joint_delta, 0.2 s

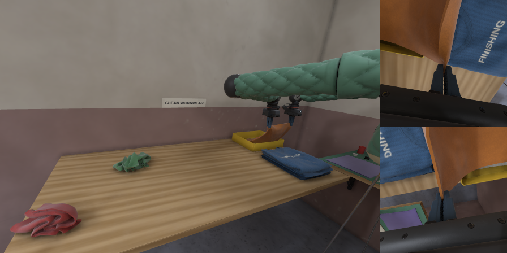R joints 84 55 -98 102 86 -81 -43, 764 -331 227, -6 0 -100, 100 0 -6, 3. L joints 82 19 -94 93 84 -84 -16, 758 -89 227, -5 0 -100, -100 0 5, 4. Torso joints 835. Base. Camera -83 925 531, 87 -40 -28, -40 -91 7

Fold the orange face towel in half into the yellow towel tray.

R500500500499501499500498 L499500500499501500499498 B500500500
